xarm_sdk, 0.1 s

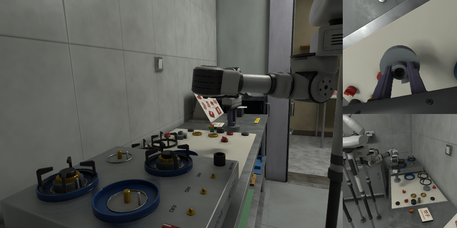R 532 -157 136, 1 0 -100, 25 97 0, 27. Base. Camera 334 866 372, 44 -88 -18, -90 -44 -5
arm.set_servo_cartesian([531.7, -157.4, 136.4, 180.0, 0.8, 165.6])
arm.set_gripper_position(212)
base.move(0.0, 0.0, 0.0)

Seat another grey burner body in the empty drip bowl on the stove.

arm.set_servo_cartesian([539.7, -130.8, 149.4, 180.2, 0.4, 175.6])
arm.set_gripper_position(0)
base.move(0.0, -0.1, 0.0)
